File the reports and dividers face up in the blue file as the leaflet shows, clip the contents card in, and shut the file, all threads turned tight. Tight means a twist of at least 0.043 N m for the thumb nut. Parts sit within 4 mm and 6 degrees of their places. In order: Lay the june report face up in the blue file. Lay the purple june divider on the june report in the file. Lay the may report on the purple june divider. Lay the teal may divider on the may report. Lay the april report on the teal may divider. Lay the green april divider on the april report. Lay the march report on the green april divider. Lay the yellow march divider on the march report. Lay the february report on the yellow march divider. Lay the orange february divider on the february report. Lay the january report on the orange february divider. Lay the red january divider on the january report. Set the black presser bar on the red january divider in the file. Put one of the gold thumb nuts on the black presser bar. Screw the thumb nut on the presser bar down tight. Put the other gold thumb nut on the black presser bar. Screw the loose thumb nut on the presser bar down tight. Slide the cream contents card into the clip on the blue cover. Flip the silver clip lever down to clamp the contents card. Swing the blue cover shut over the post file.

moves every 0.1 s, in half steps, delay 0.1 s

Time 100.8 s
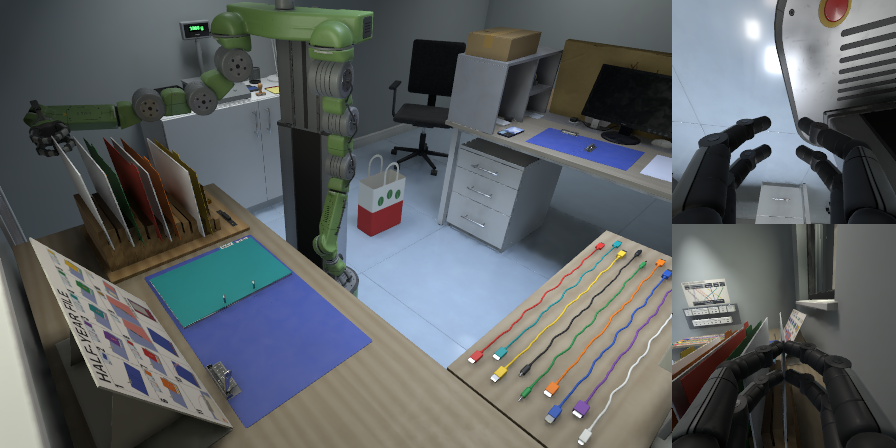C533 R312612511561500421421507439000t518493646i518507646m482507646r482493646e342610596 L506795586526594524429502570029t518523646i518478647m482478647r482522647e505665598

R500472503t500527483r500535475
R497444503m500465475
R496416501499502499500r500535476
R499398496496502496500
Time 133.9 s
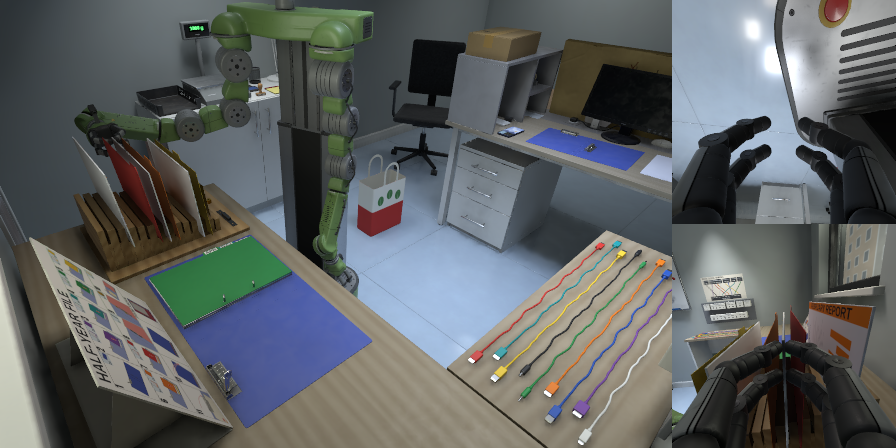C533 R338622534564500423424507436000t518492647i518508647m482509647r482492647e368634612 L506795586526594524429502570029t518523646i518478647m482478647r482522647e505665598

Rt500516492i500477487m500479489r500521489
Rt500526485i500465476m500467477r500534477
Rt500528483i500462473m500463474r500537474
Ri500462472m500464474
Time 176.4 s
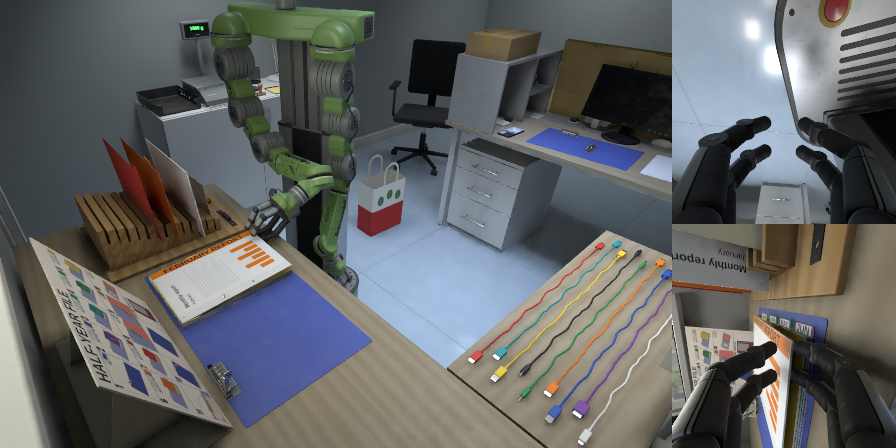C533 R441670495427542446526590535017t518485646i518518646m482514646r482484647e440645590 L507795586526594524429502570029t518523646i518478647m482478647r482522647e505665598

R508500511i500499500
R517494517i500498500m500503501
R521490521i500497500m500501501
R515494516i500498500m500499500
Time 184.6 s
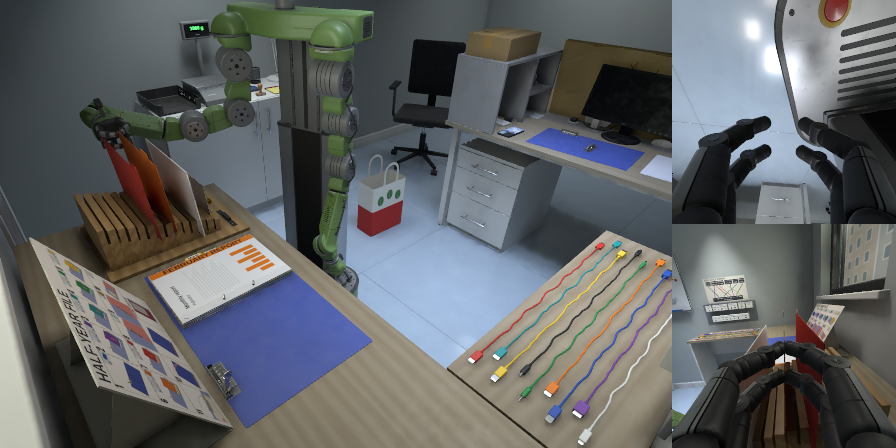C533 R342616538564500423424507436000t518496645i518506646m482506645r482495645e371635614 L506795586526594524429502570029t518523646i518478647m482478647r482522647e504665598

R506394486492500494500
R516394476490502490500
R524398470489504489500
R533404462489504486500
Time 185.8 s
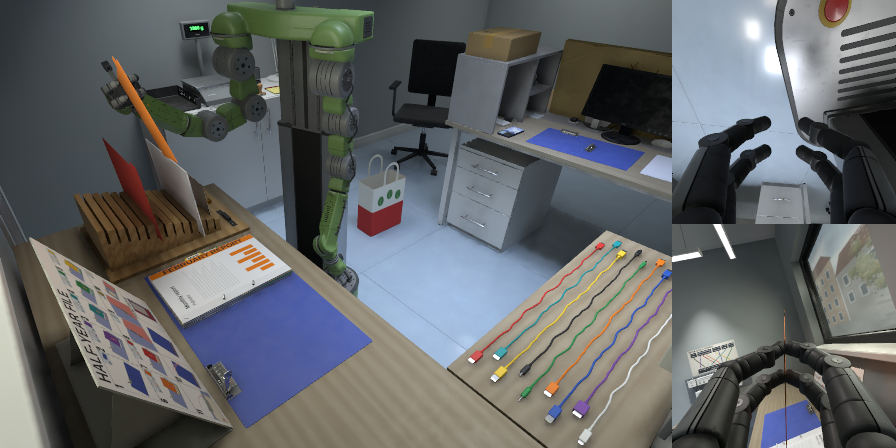C533 R371574507542465417420528447000t518496645i518506646m482506645r482496645e388633608 L506795586526594524429502570029t518523646i518478647m482478647r482522647e505665598

R585490430493518467500e557512506
R585496430493518467500e550510499
R585498430493518467500
R582502433493518465500
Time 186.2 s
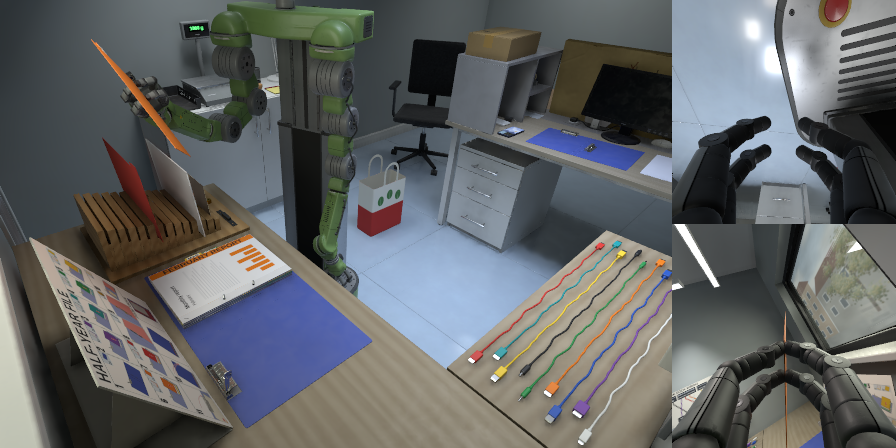C533 R388571491522453415422544456000t518496645i518506646m482506645r482496645e400635609 L506795586526594524429502570029t518523646i518478647m482478647r482522647e504665598

R578512440495518466500
R571526450497518466500
R561542465500520466500
R554558481503522469500
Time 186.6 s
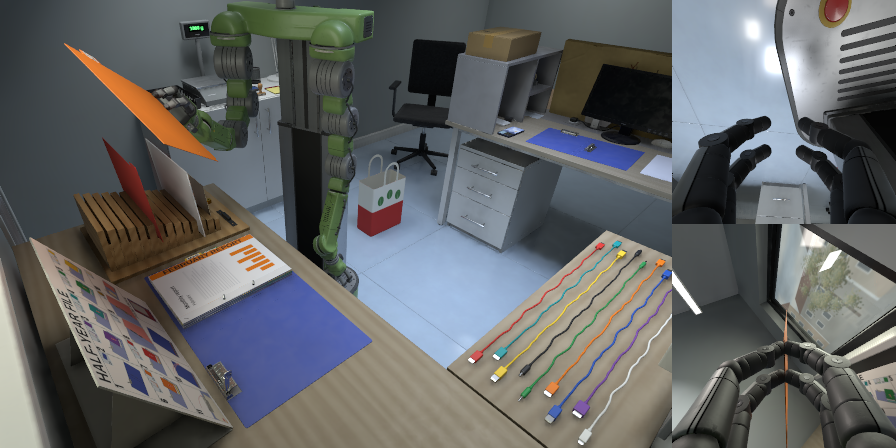C533 R403574479498447415430562464000t518496645i518506646m482506645r482496645e407638603 L506795586526594524429502570029t518523646i518478647m482478647r482522647e504665598

R544572496506522469500
R537580506507522468500
R534588512507522468500
R537592514507522470500
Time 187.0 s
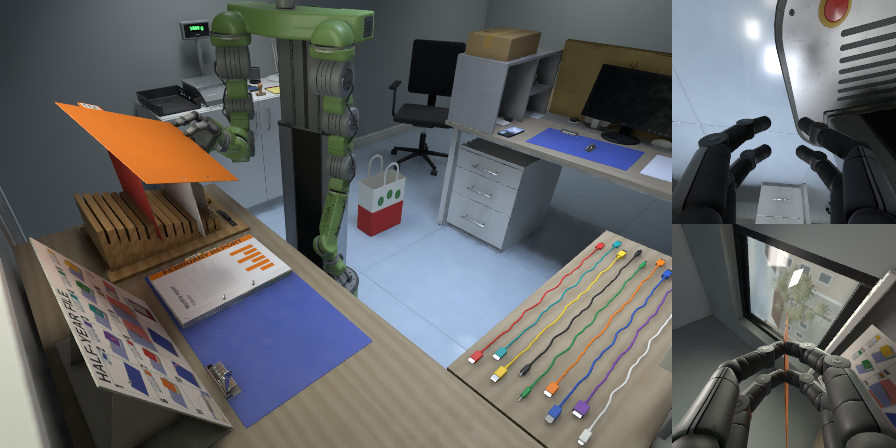C533 R411591478473455415442578477000t518496645i518506646m482506645r482495645e415647601 L507795586526594524429502570029t518523646i518478647m482478647r482522647e504665598

R538596519507522470500
R539596520509520469500
R541596521509520469500
R541596524507520470500
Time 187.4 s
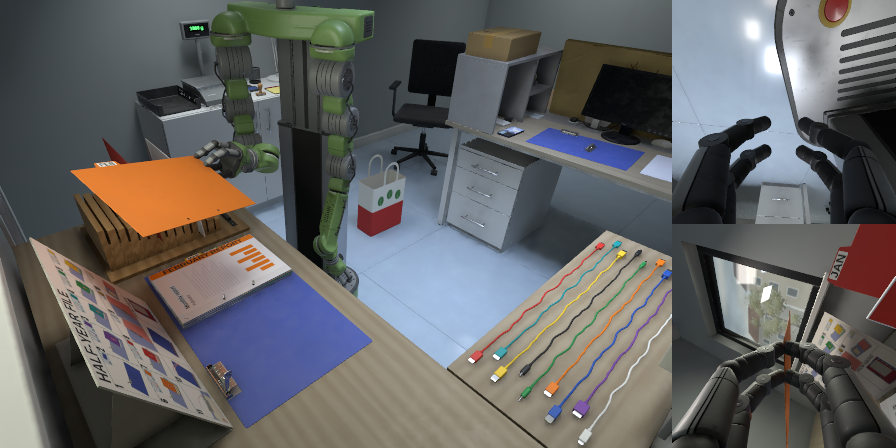C533 R419612481452468418458590490000t518496645i518506646m482506645r482495645e421651602 L507795586526594524429502570029t518523646i518478647m482478647r482522647e504665598

R544594527507520473500
R544592527507520473500
R547592527507518473500
R547590527506518475500
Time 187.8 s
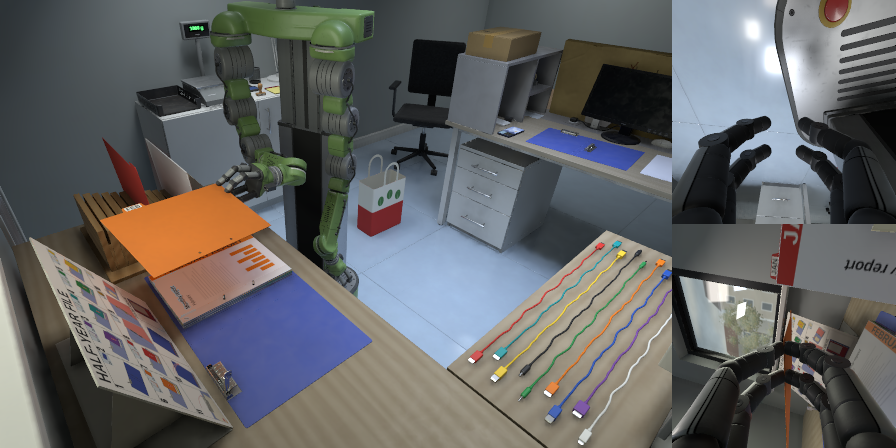C533 R429633487436484425476597500000t518495646i518506646m482506645r482495645e428651600 L507795586526594524429502570029t518523646i518478647m482478647r482522647e504665598

R548588529507518476500
R545582529507516476500
R539568526506512480500
R528550520503510486500
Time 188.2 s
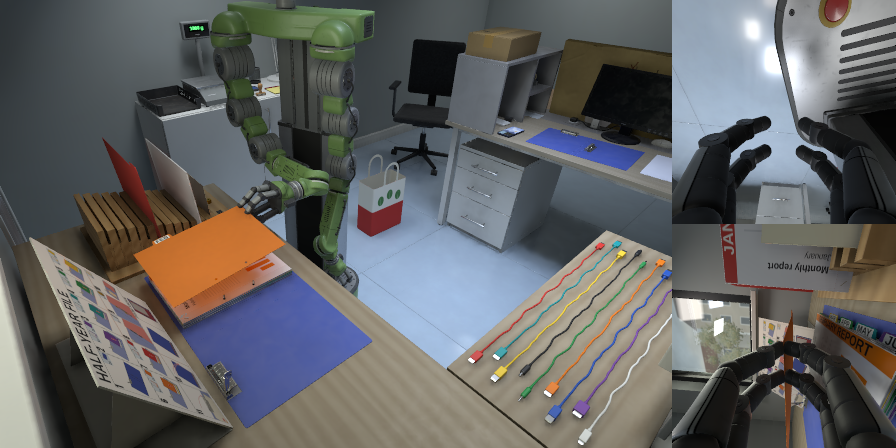C533 R439652493426499433493600507000t518495646i518506646m482506645r482495645e437649596 L507795586526594524429502570029t518523646i518478647m482478647r482522647e504665598

R514526511
Ri500463472m500465476
R499500501501500499500
R499498501
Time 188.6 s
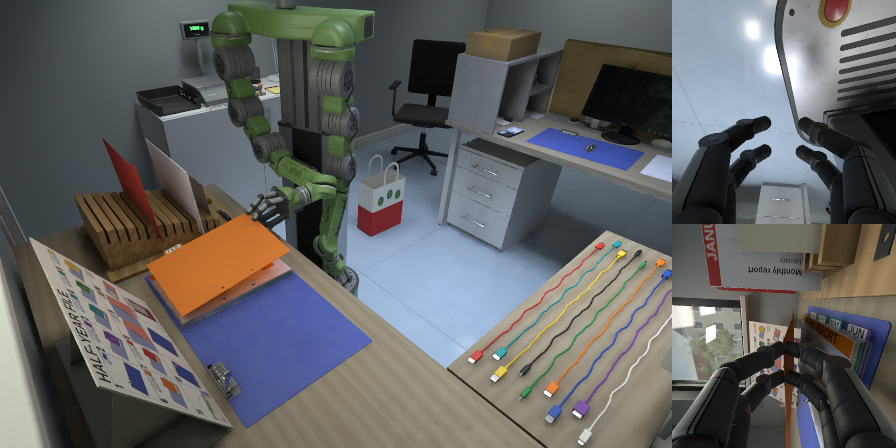C533 R442657495423503436498600508000t518495646i518506645m482506645r482495645e440647594 L507795586526594524429502570029t518523646i518478647m482478647r482522647e504665598

hold
hold
hold
R497498503
R496500504
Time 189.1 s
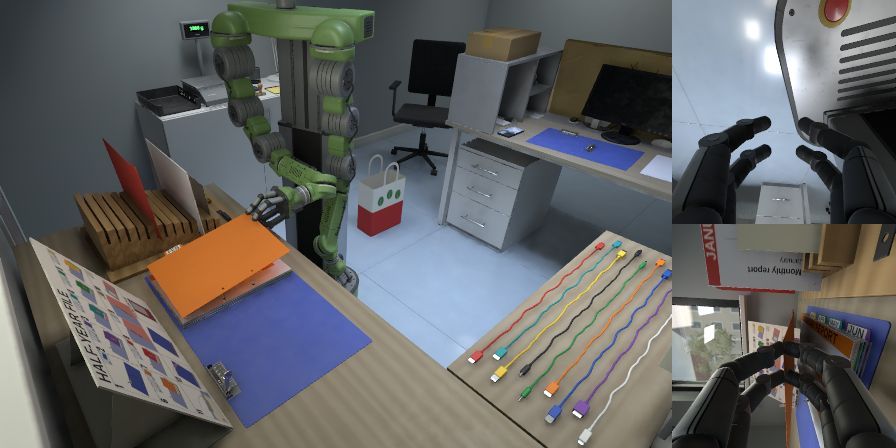C533 R442657495423504436498600508000t518495646i518506645m482506645r482495645e440647594 L507795586526594524429502570029t518523646i518478647m482478647r482522647e504665598

hold
hold
hold
R501512501496500507500
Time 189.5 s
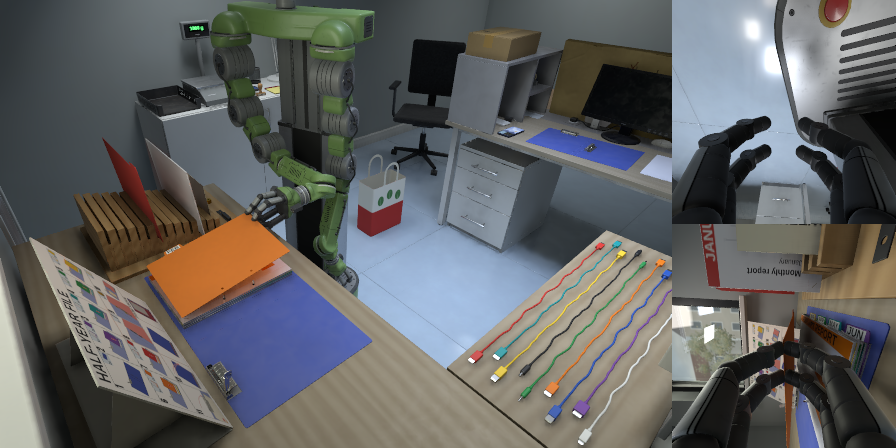C533 R441657495424504436498600508000t518495646i518506645m482506645r482495645e440648594 L507795586526594524429502570029t518523646i518478647m482478647r482522647e504665598

R503526500493498516500
R503532500493498518500
R503528500493498518500
R501522501494498514500
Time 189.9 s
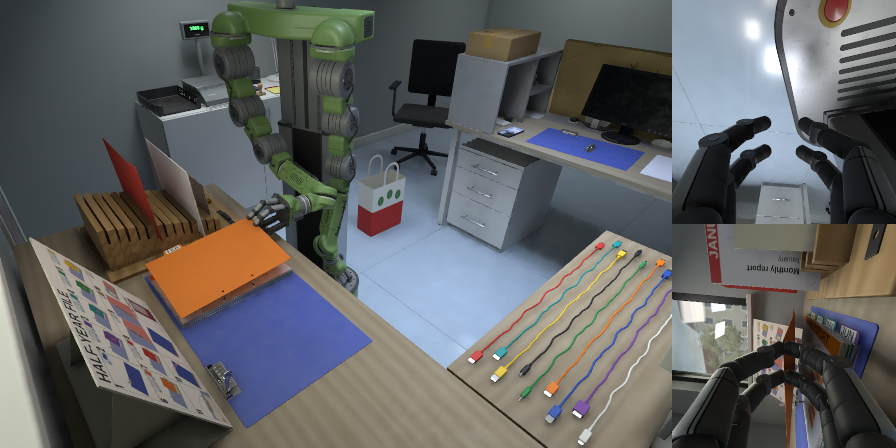C533 R442662495424493435488599504000t518495646i518506645m482506645r482495645e441648593 L507795586526594524429502570029t518523646i518478647m482478647r482522647e504665598

R500516503497500508500
R500508503499500504500
R500502503501500504500
R500500500504500504500
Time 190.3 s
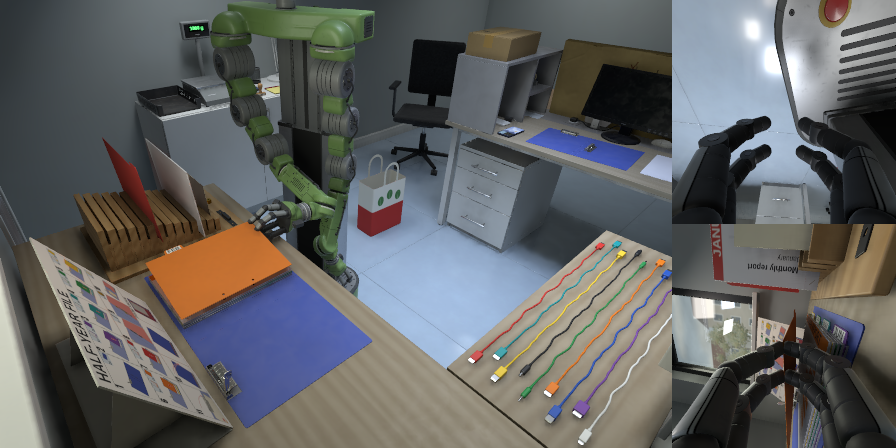C533 R442665495425487435481598503000t518495646i518506645m482506645r482495645e443648591 L507795586526594524429502570029t518523646i518478647m482478647r482522647e504665598

R500500500506500506500
R500498500506500506500
R500498500504500504500
R500498500503500503500
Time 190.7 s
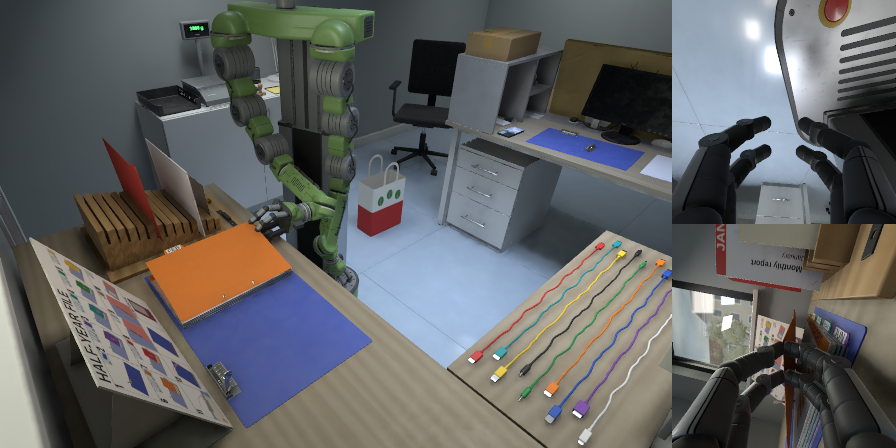C533 R443665494425487435477597507000t518495646i518506645m482506645r482495645e443647591 L507795586526594524429502570029t518523646i518478647m482478647r482522647e504665598

hold
hold
R499500504507502484500t500514493i500479489m500481491r500519490
R499502504514504472500t500501500i500499500m500499500r500501500
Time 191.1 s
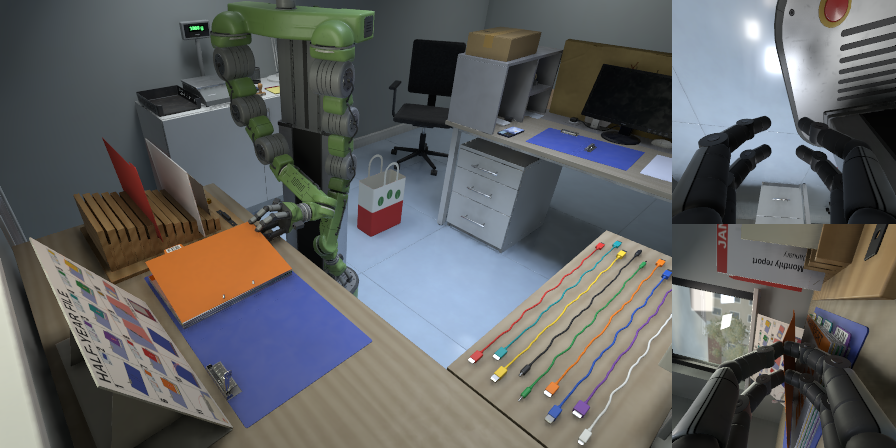C533 R443665494425489435478597509000t518495646i518506645m482506645r482495645e443647591 L507795586526594524429502570029t518523646i518478647m482478647r482522647e504665598

R500502503517506466500t500499500i500501500m500501500r500499500
R499506501519506468500t500498499i500501499m500501499r500499499
R497506500520506466500t500498499i500501499m500501499r500499499
R496510501519506465500t500497499i500501499m500502499r500498499
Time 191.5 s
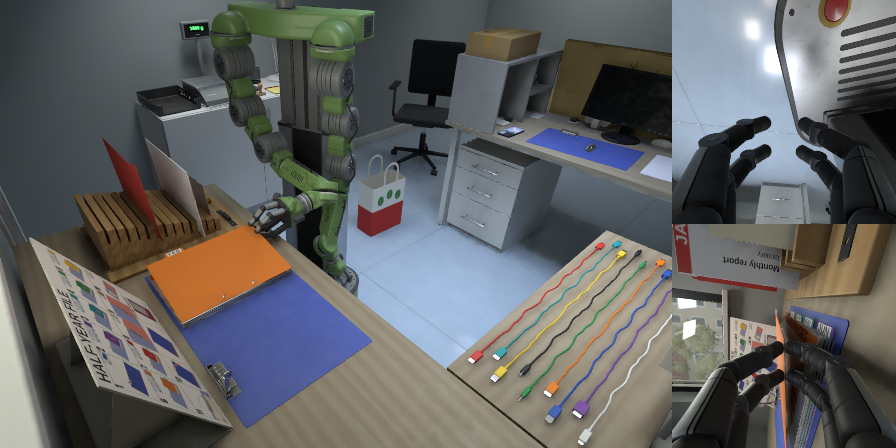C533 R443667495423516438502598522000t518493646i518509646m482508645r482493646e442646592 L507795586526594524429502570029t518523646i518478647m482478647r482522647e504665598

R496510501517506466500t500494500i500505500m500505500r500494500
R496512501517506469500t500496501m500505501
R497506503511504480500t500495501i500508501m500506501r500493501
Ri500506501m500503501r500496501
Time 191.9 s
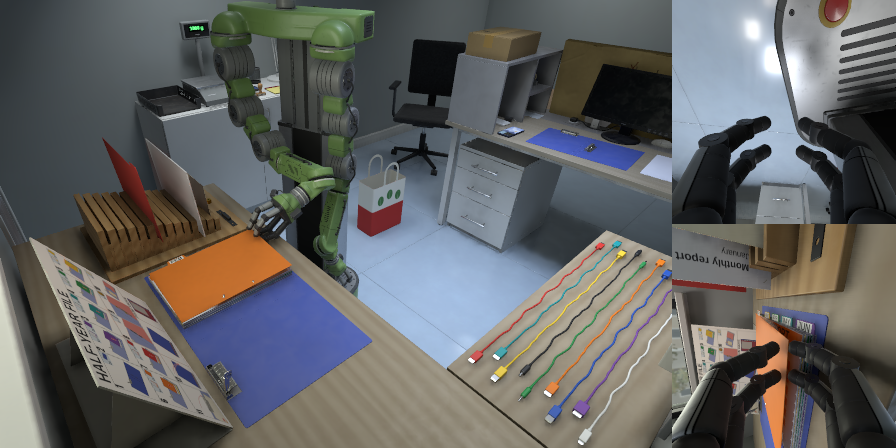C533 R442670495427541445526591533009t518488646i518513646m482512645r482488646e441644591 L507795586526594524429502570029t518523646i518478647m482478647r482522647e504665598

R504500507i500503501m500504502
R510500510t500498500
R517496517i500498500m500504501
R520492520m500502500
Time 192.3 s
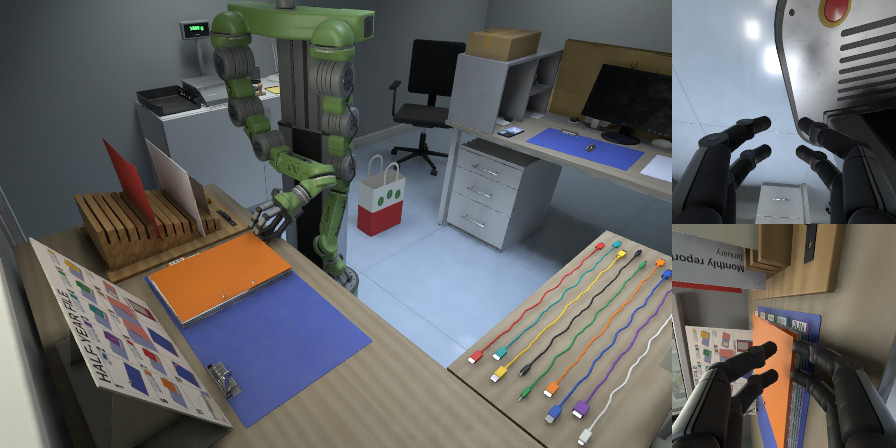C533 R444671496428542445527590534017t518485646i518518647m482516647r482485646e441644591 L507795586526594524429502570029t518523646i518478647m482478647r482522647e504665598

R514492514m500500499
R504496507m500499500
hold
hold
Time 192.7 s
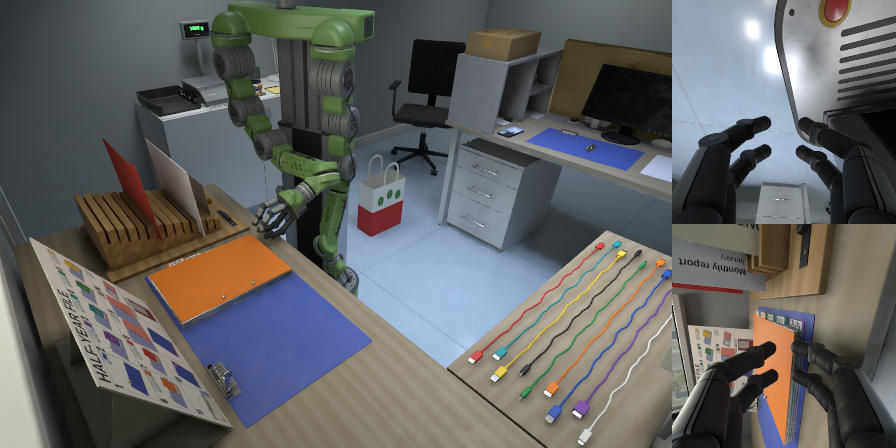C533 R446670498428542445527590534016t518484646i518516647m482516647r482485646e442644592 L507795586526594524429502570029t518523646i518478647m482478647r482522647e504665598

R479474487496494507500
R458448474490488515500
R444430469487484521500
R441422466486482525500
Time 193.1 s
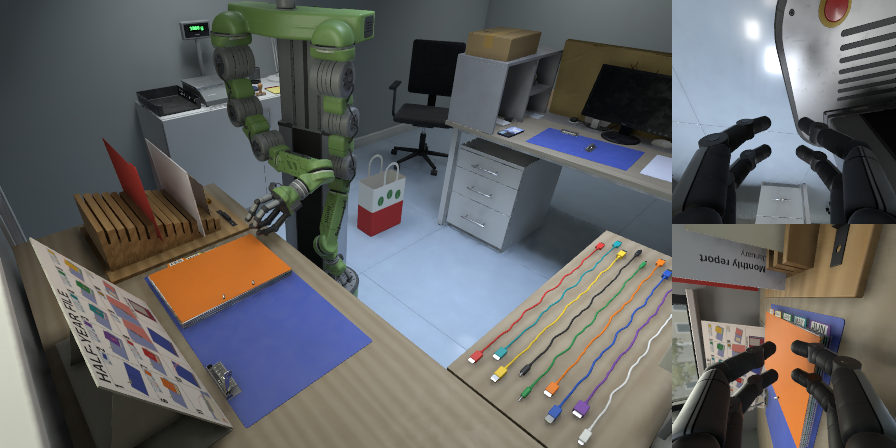C533 R441662494428534439518593531015t518484646i518516647m482516647r482485646e440645593 L507795586526594524429502570029t518523646i518478647m482478647r482522647e504665598

R439414464484482527500
R442412464483480528500
R446410466484480530500
R451408467484480530500t500502500i500497500m500497500r500502500
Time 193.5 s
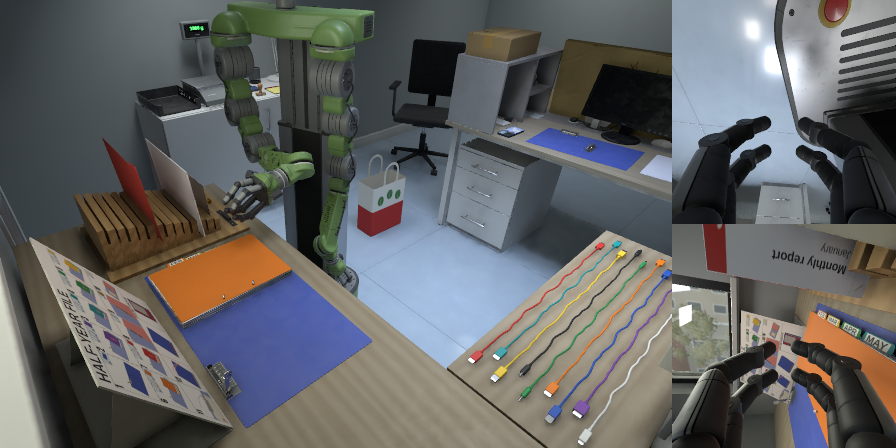C533 R429644486433514427496597522015t518484646i518516647m482516647r482485646e432648596 L507795586526594524429502570029t518523646i518478647m482478647r482522647e504665598

R454408470481478530500t500502499i500495498m500495498r500504498
R458410474481478530500t500511496i500482493m500482493r500517493
R462410479483478531500t500501500i500499500m500498500r500501500
R466410480483478531500t500508497i500488495m500488495r500511496
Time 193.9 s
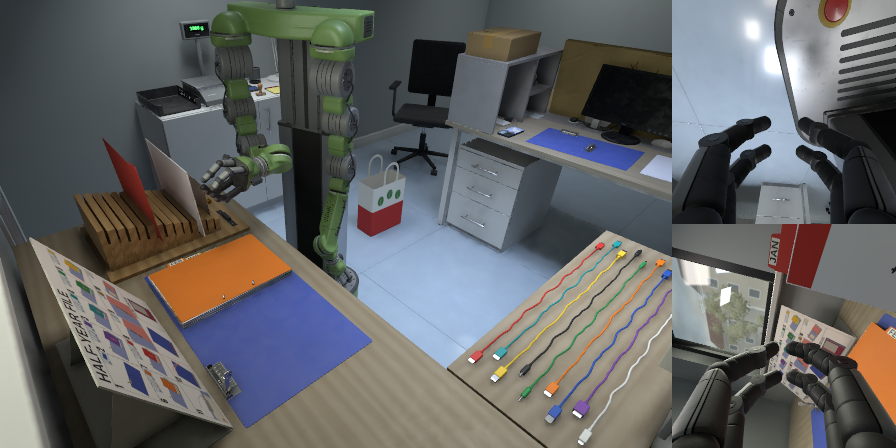C533 R419623479445491417472596508000t518490644i518506643m482507644r482493643e425650598 L507795586526594524429502570029t518523646i518478647m482478647r482522647e504665598

R470416484481478530500t500497502i500508503m500506502r500494503
R473416490481478530500m500505502
R477420494484478530500
R482422496484478530500t500498501
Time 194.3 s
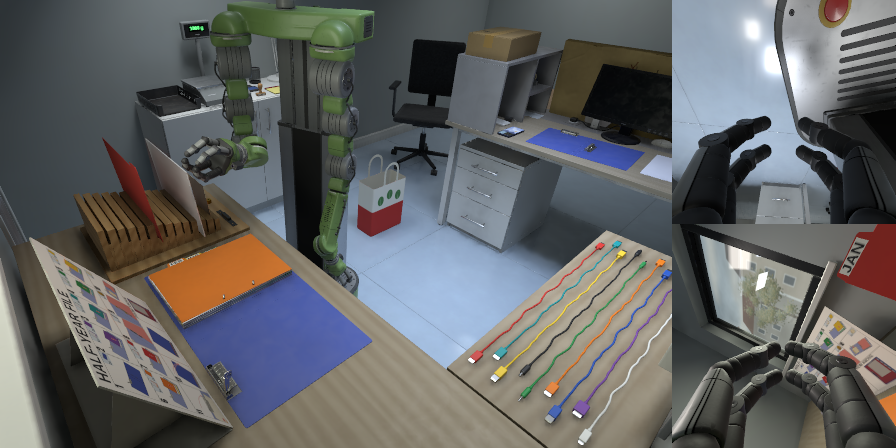C533 R414605475462470412452587491006t518489646i518511645m482510646r482489646e419651600 L507795586526594524429502570029t518523646i518478647m482478647r482522647e504665598

R483426500483478531500i500501501
R484430504483478531500m500501500
R483436508486478531500
R483442514488478531500
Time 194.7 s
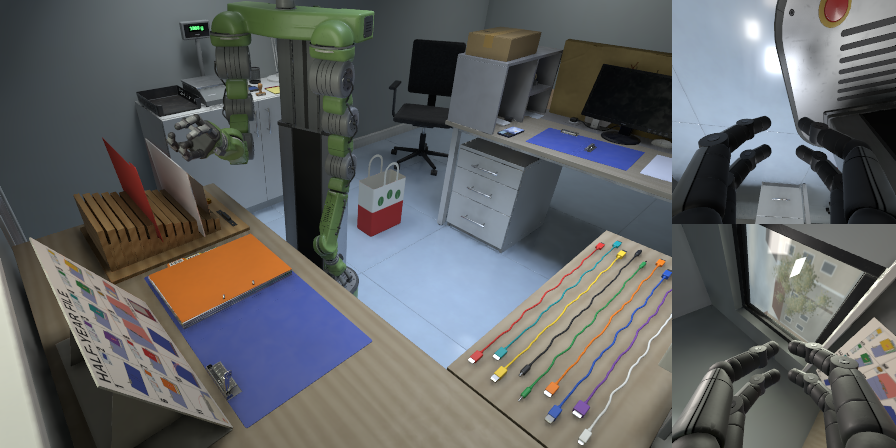C533 R411589475485454412437573473009t518488646i518513647m482512646r482488646e414649600 L507795586526594524429502570029t518523646i518478647m482478647r482522647e504665598

R477454522493478532500
R472464528497478534500t500502500i500498500m500498500r500502500
R464476535503478534500t500504498i500492497m500493497r500507497e473444532 Le501500501
R462486541505480534500t500501500i500498500m500498500r500502500e474464525 Le503500503
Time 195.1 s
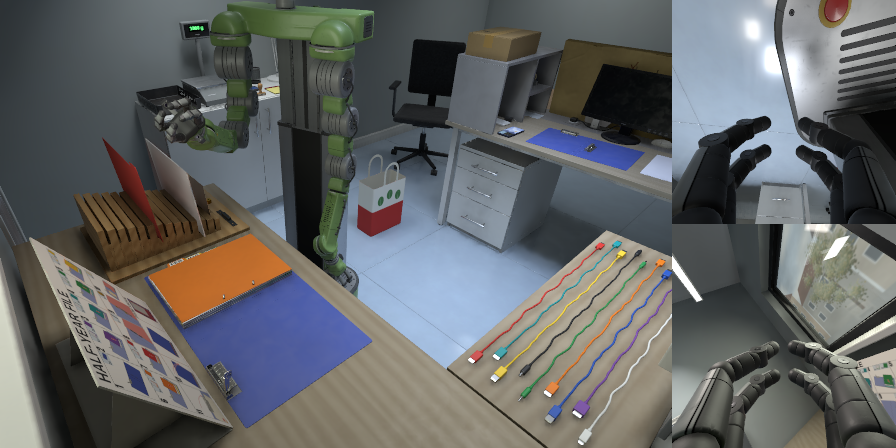C533 R406580479510451414427555460008t518488646i518512647m482512646r482488646e408640604 L506795586526594524429502570029t518523646i518478647m482478647r482522647e504665598

R457496542508482534500t500505498i500492497m500493497r500507497e474486517
R453502544511482534500t500510496i500485493m500486494r500514494e472500505
R447510552511482534500t501500500i500499500m500499500r500501500e467508501
R440516562511484534500t500497502i500506502m500505502r500496502e466506503 Le500500497
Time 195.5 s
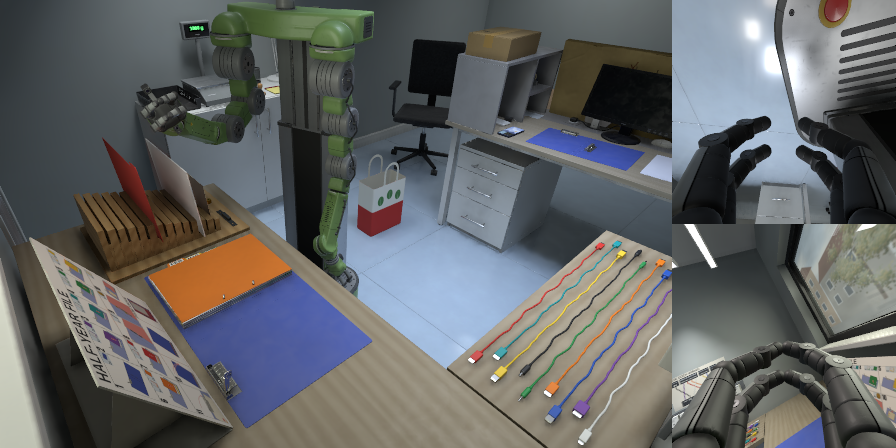C533 R397580489533462413421539453000t518493645i518505644m482506644r482494644e402635608 L507795586526594524429502570029t518523646i518478647m482478647r482522647e505665598

R436524572510486533500m500505502
R432530579508488528500
R433536583507492524500i500502501r500498501
R434534584506494520500
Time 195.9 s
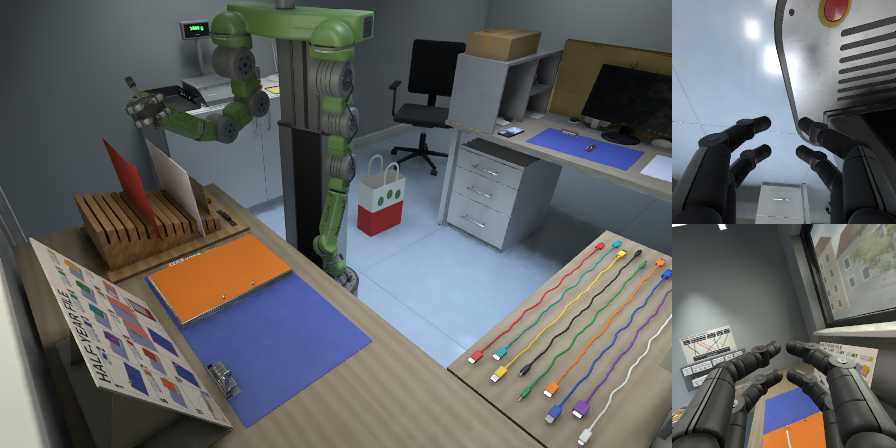C533 R383586504547477415418525448005t518490647i518511646m482510646r482490646e396636611 L506795586526594524429502570029t518523646i518478647m482478647r482522647e505665598

R437536584506496517500
R439536583506498514500
R439538583504498513500
R439538583504498513500
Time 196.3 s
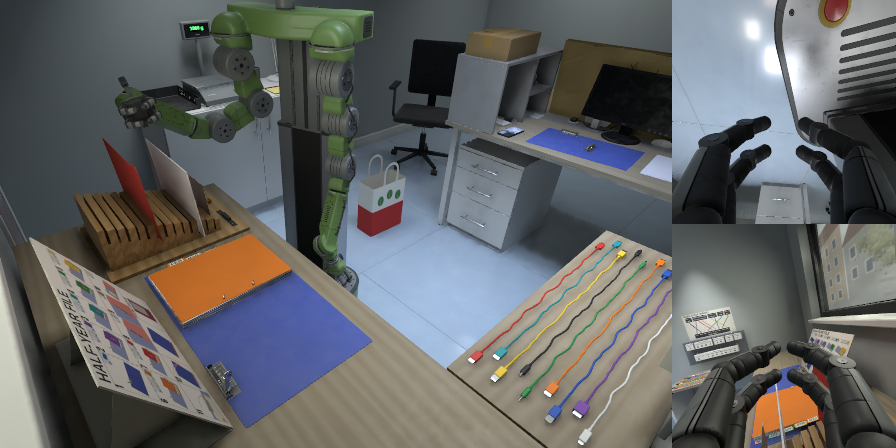C533 R369595522550487414416518448006t518490647i518511647m482511646r482489647e393638617 L506795586526594524429502570029t518523646i518478647m482478647r482522647e505665598

R437538584504500513500
R437538582504498513500
R442544580504496513500
R449554576504494513500
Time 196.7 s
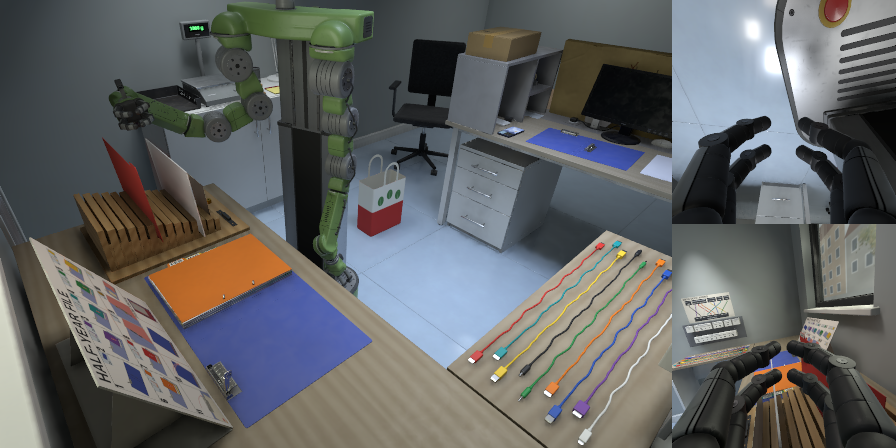C533 R355604540551495414415512449006t518490647i518511647m482511646r482489647e389638621 L506795586526594524429502570029t518523646i518478647m482478647r482522647e505665598

R466574562501488510500e479502510
R486588545501482507500e484506504
R507588524500480506500e490512499
R518574507499480501500e494514494
